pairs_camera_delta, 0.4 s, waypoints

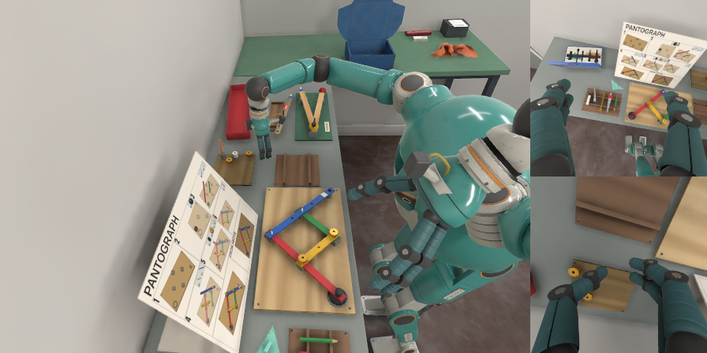R -7 -86 1138, 7 74 67, 23 64 -73, 30, tips 0 -24 145, 12 23 146, -12 23 147. L 144 79 453, -63 56 53, -6 -72 69, 126, tips 0 75 145, 12 -74 147, -12 -74 147. Base. Camera 809, -6 -73 -68

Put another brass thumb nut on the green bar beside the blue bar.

R: position x=-49 y=-44 z=+64 rotation rx=-2.5 ry=-30.0 rz=-26.5 grip=+1 thumb thumb_x=+0 thumb_y=+0 thumb_z=+0 index index_x=+0 index_y=+0 index_z=+0 middle middle_x=+0 middle_y=+1 middle_z=+0 | L: position x=+0 y=+0 z=+0 rotation rx=+0.2 ry=-0.2 rz=+0.3 | base forward=+0 left=+0 turn_left=+0.0
